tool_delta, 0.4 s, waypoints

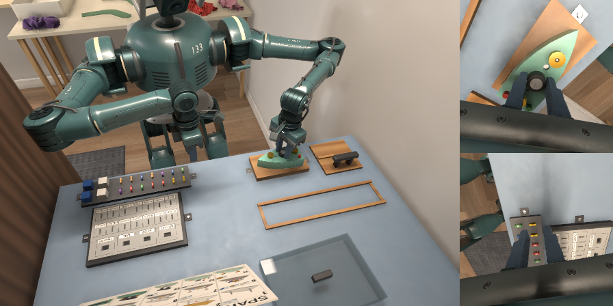R -113 592 527, -1 100 0, 35 1 -94, 23. L 178 669 607, 0 100 -1, -62 0 79, 28. Base. Camera 743, 0 74 67, 100 0 0

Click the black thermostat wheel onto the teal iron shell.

R500500500 L500500511500500500472 B500500500
